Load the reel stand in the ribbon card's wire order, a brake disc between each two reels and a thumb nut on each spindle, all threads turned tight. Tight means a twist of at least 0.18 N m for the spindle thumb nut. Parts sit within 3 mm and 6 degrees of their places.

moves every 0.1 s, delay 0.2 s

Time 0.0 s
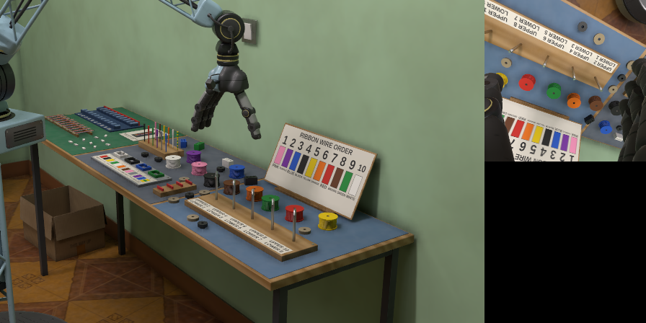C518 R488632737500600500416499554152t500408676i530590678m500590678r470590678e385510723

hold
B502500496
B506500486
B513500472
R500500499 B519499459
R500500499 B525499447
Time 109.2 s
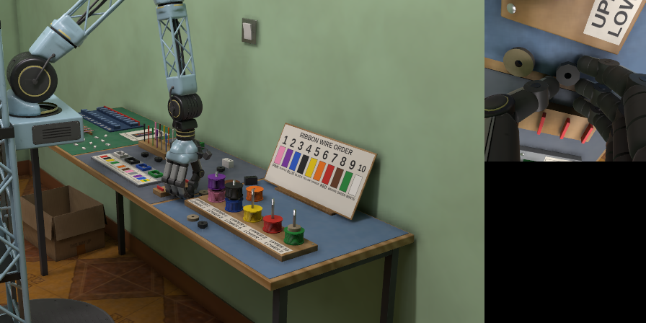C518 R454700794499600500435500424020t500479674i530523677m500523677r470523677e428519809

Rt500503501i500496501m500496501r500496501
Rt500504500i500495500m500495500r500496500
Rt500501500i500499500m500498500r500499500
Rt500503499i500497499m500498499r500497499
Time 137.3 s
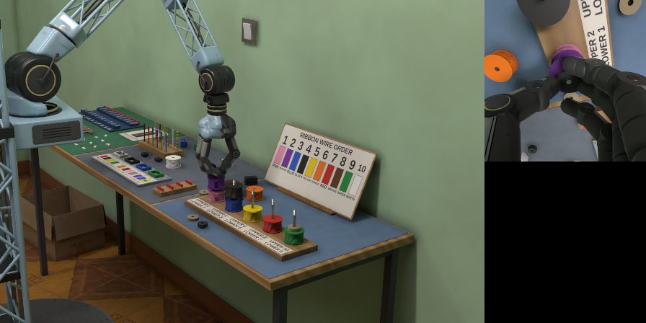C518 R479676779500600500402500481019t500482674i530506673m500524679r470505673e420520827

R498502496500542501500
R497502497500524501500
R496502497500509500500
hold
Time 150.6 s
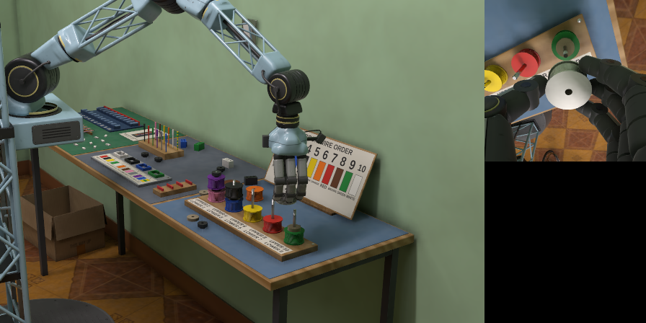C518 R529665699500600500514499401049t500467676i530524677m500539679r470524676e449540763

R499507499
R499506499
R500505500
R500501500
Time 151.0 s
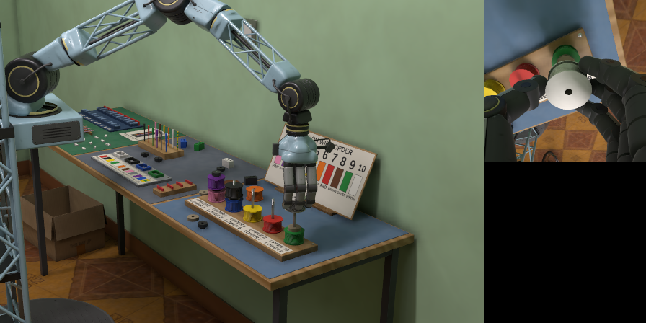C518 R534671701499600497514498401049t500467676i530524677m500539679r470524676e452547764

hold
hold
R500504500
R500508500
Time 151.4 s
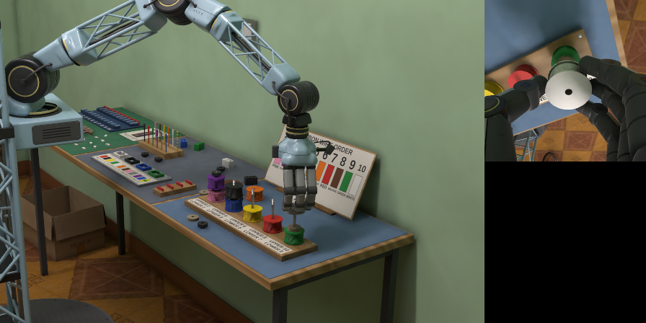C518 R534672701500600497514497401049t500467676i530524677m500539679r470524676e453547764

R500508500
R500505500
R499504500
R499506500m500482496r500499500
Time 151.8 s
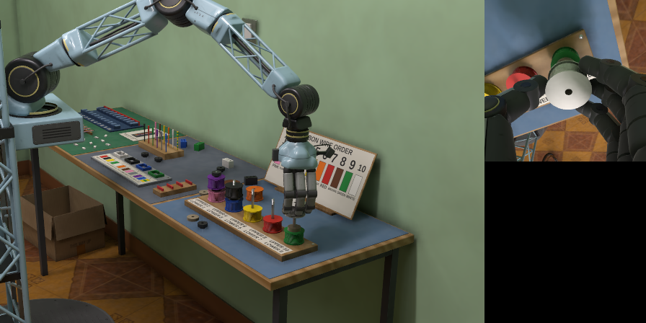C518 R534675701500600497514498401049t500467676i530524677m500539679r470524676e453548763

R500514501t500511498
R500521501t500512498i500498500
R500518500r500499500
R500513500t500512497m500482496
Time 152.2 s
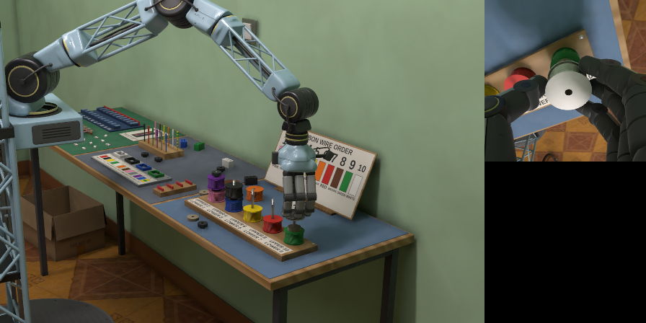C518 R534678701500600497514498401049t500467675i530524677m500538679r470524676e454550763

R500507500t500511497i500500499m500485497
Rt500509498m500486497r500501500
Rt500508498i500501500
Rm500487497
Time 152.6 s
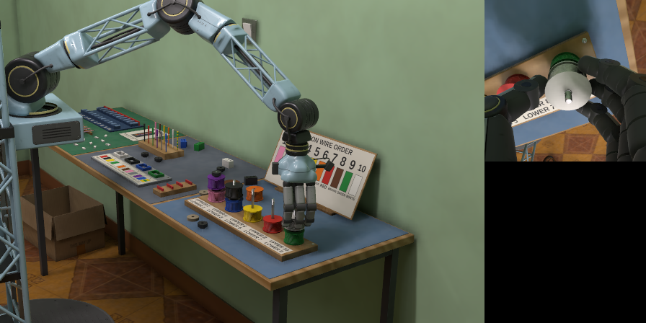C518 R534684701500600497514497401048t500467676i530524677m500538679r470524677e455553762

Rt500506499m500489498
Rt500502500m500496500
Rt500499500m500500501
Rm500501500
R500501500500501500500t500499500i500501500r500501500
Rt500499500i500502500m500501500r500502500
Rt500497500i500504500m500503500r500504500
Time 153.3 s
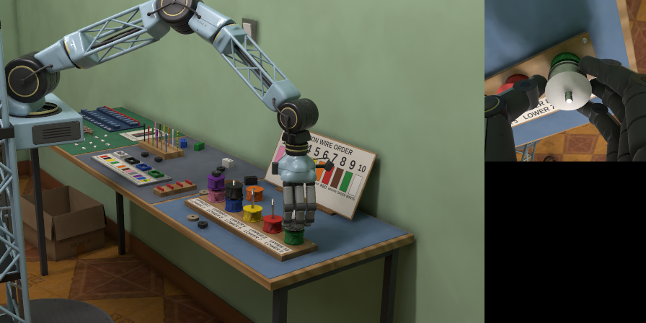C518 R534684701500600497514497401052t500465676i530525677m500540679r470525677e455553762

Rt500493499i500510500m500506499r500510500
R499497500t500491500i500515501m500508499r500515501
R498484501500499500500m500506499r500513501
R494470503i500508501m500502500
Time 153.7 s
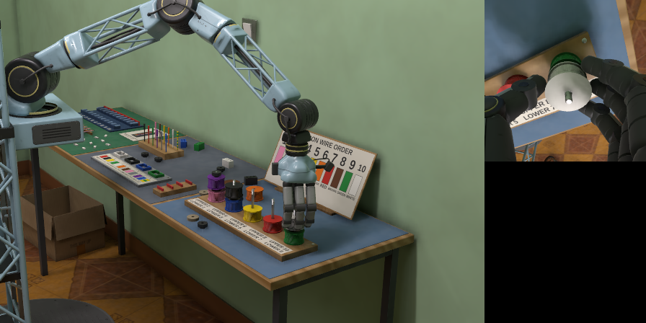C518 R534684701500600497513497401055t500464676i530527677m500542679r470527677e456554762

R481459510500501500500i500504500m500499500
R465459518501502500500m500497500
R451474525501504500500m500497500
R442494528501504501500m500497500e474460525
